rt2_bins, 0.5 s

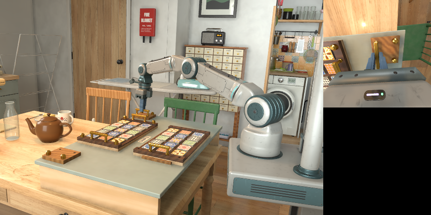R 650 -430 164, 8 -2 -100, -20 -98 1, 11. Base. Camera 201 1093 556, 21 -95 -23, -97 -23 4

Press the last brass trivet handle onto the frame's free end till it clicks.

0 86 155 147 128 128 128 255 128 128 128
